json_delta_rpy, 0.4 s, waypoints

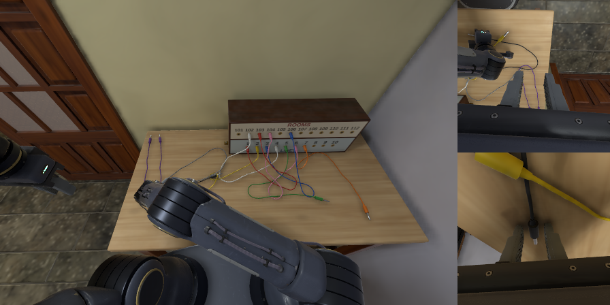R 290 157 17, -10 -49 -86, 98 -20 0, 28. L 241 391 384, 10 -1 -99, 4 100 -1, 29. Base. Head 0 52. Camera 46 3 773, 61 0 -79, 0 -100 0

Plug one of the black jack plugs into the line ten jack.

{"right": {"position": {"x": 0.0, "y": 0.3, "z": 0.6}, "rotation": {"roll": 0.1, "pitch": -0.1, "yaw": 0.0}, "grip": 0.00}, "left": {"position": {"x": -0.4, "y": -0.5, "z": 0.2}}, "base": {"forward": 0.3, "left": 0.6, "turn_left": 0.0}, "head": {"pan": 0.0, "tilt": -0.4}}
